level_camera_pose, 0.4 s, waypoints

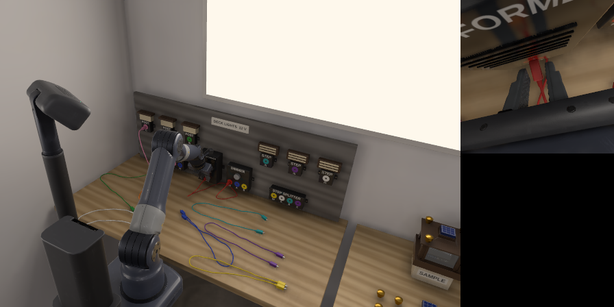R -86 967 1465, 22 88 43, 89 1 -46, 24. Base. Camera 1037, 2 49 87, 100 -4 0
R479742616522588543589501454024 B500500500

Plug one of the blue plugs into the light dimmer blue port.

R474733608520588543590500457029
